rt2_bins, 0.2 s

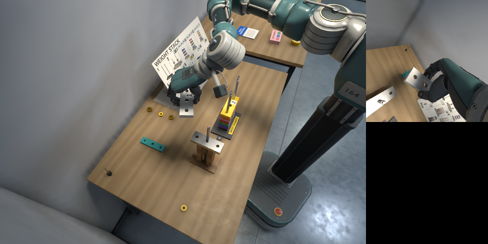R 394 -379 342, -6 -10 -99, 73 -68 3, 38, tips 16 12 125, 23 65 125, 5 64 125, -10 41 58, -21 38 54. Base. Camera 688 -46 868, -37 -43 -82, -72 69 -4

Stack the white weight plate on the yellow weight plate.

0 134 135 116 127 130 103 194 128 128 128 128 128 128 128 128 128 128 128 128 128 128 128 128 128 128
